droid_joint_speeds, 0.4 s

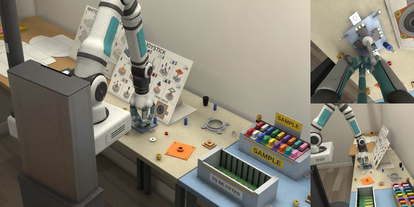R joints -9 34 129 1 17 104, 438 60 854, -1 0 -100, -9 -100 0, 9, tips 0 -11 147, 11 -3 146, 7 10 147, -8 11 146, -12 -4 147. Torso joints 746. Base. Camera -980 -1042 2034, 69 50 -52, 59 -81 0

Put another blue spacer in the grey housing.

[0.00, 0.07, -0.02, 0.00, -0.05, 0.00, 1.00, 0.000, 0.000, 0.000, 0.000, 0.000, 0.000, 0.000, 0.000, 0.000, 0.000, 0.000, 0.000, 0.000, 0.000, 0.000, 0.000, 0.000, 0.000, 0.000]
